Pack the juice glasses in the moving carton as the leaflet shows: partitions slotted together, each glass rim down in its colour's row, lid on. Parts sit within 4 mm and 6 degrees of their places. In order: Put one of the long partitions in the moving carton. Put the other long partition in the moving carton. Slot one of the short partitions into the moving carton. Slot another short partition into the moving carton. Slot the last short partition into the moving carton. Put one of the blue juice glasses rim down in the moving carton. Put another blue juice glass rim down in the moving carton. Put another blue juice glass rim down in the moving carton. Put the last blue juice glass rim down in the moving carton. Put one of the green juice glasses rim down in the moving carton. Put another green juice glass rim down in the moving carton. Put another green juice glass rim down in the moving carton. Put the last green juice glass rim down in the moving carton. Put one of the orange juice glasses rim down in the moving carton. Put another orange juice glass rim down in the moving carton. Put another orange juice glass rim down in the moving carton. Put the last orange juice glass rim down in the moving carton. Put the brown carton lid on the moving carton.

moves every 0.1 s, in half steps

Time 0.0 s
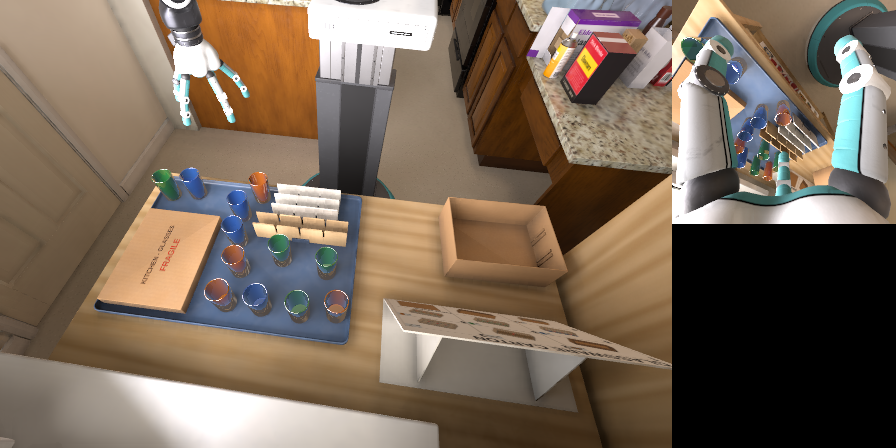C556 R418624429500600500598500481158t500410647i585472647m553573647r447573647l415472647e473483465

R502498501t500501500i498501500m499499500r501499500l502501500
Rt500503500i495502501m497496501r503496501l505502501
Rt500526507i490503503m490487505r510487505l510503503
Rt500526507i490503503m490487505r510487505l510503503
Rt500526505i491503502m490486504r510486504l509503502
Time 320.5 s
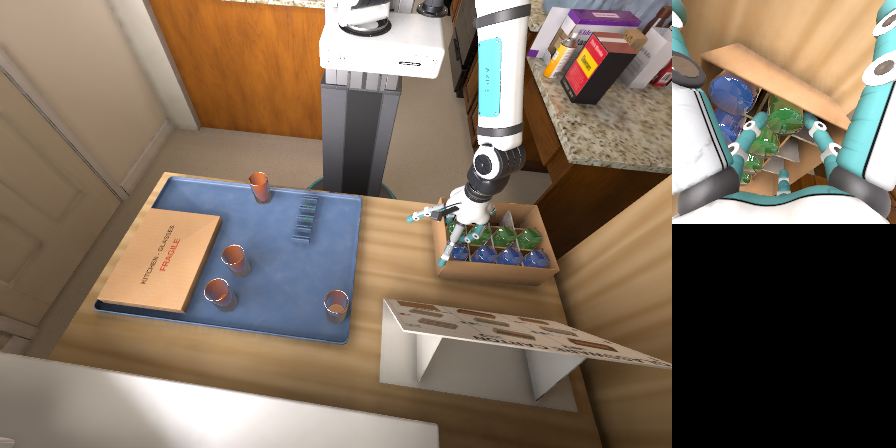C556 R576668359500600501550499587158t500382627i611464629m519527654r431595629l472491653e550525415

hold
hold
Rm503503500l496499500
hold
Rm504503500l496498500
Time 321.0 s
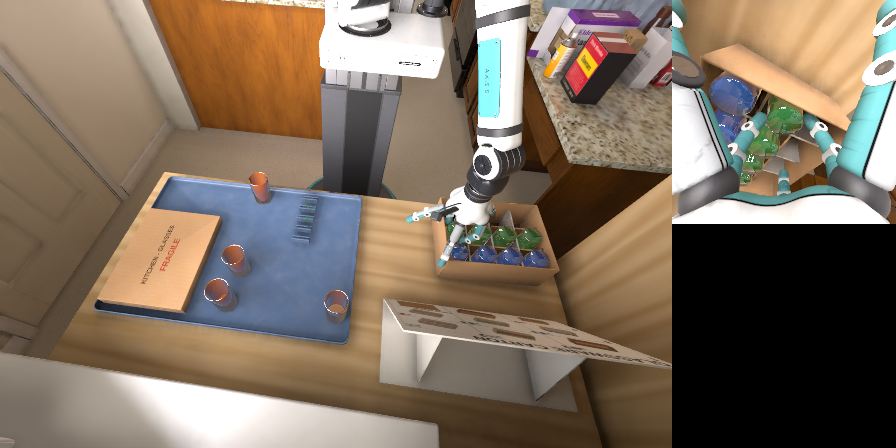C556 R576669359500600501550499587158t500382627i611464629m520529654r431595629l469490653e549525415

Rm504503500l496498500
Rm504503499l496498499
Rl496499499
Rm503503499l496499499
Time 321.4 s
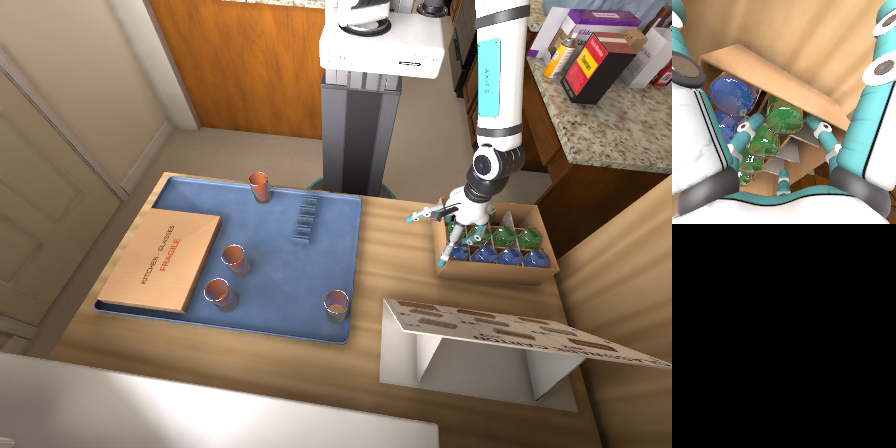C556 R576669359500600501550499587158t500382627i611464629m523531653r431595629l466489652e549525415

Rm502504499l496499499
Rm502504499l496499499
Rm502504499l496499499
Rm502504499l496499499
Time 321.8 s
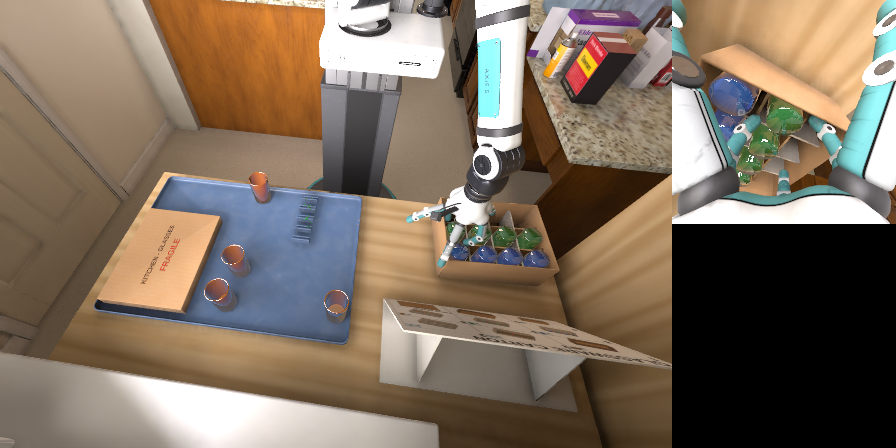C556 R576669359500600501550499587158t500382627i611464629m526536651r431595629l461487650e549525415

Rm503503499l496499499
R498494503m502502498l496499498
R498474503m501501498l498499498
R497454501m499500498l500500498
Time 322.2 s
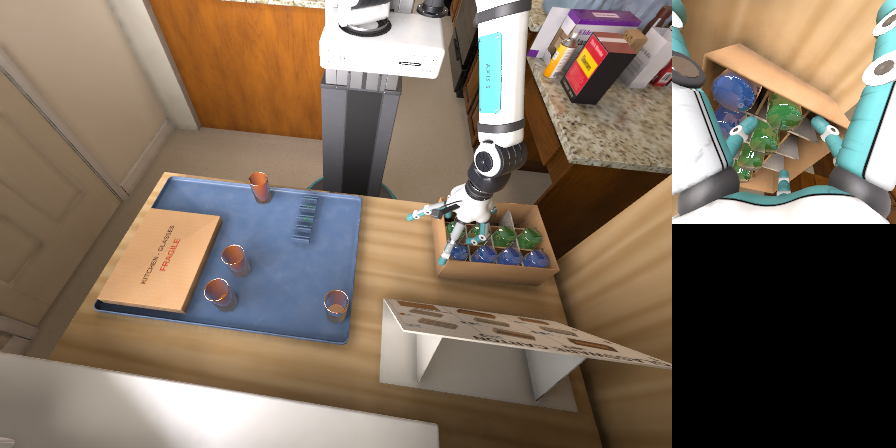C556 R576665359501600501550499587158t500382627i611464629m528538649r431595629l457486648e549523416

R489442498500502500500m498498498l502500498
R479444495500510500500m498497498
R456458490500534500500l501500499
R435472482500560500500
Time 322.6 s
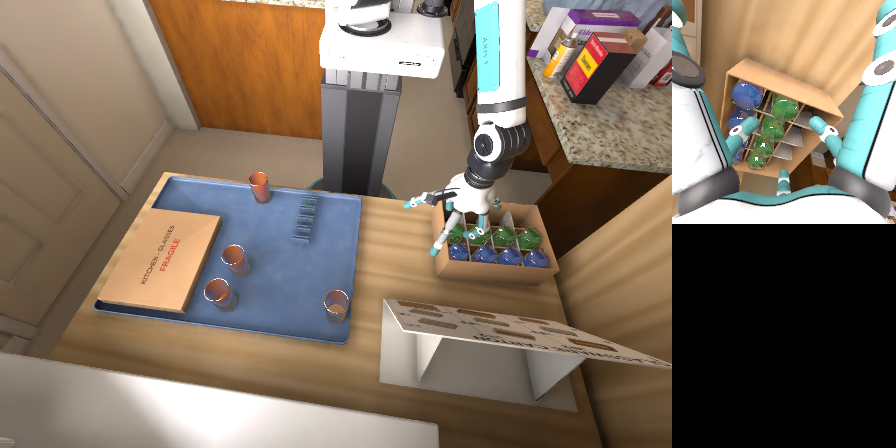C556 R569655357501600500564499577158t500382627i611464629m525535647r431595629l459487647e545516419

R411482474500580500500
R396488468500590500500
R388492465500594500500
R391492465502594501500
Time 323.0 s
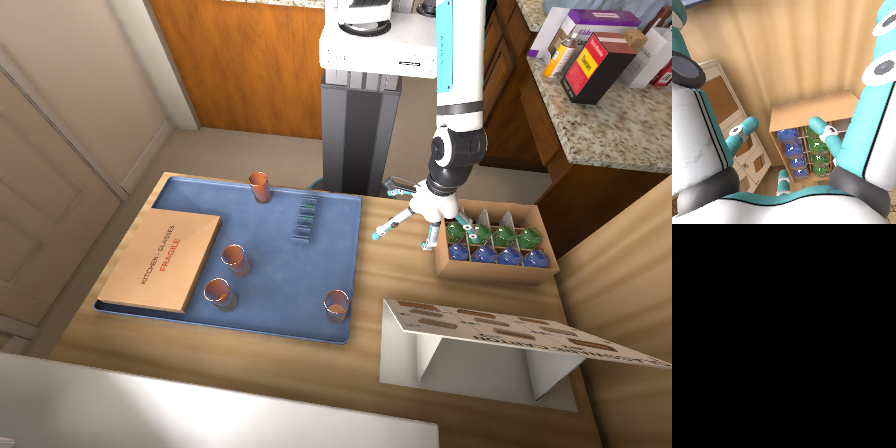C556 R550653350501600500596499528158t500382627i611464629m525535647r431595629l459487646e534515417

R398492462502594501500
R403492458499592502500
R406492453499584502500
R408490447499574502500
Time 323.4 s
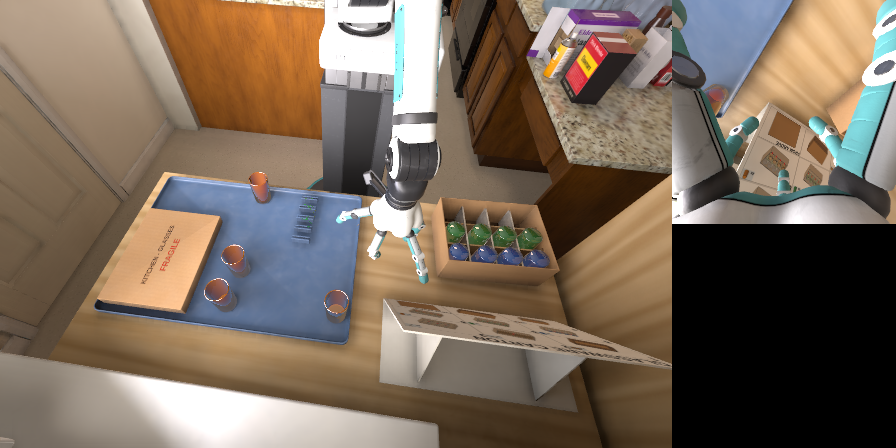C556 R526652339501600500589499455158t500382627i611464629m525535647r431595629l459487646e523517413

R409492438500564500500
R411492428500558500500
R414494420499556502500
R421496420499554502500
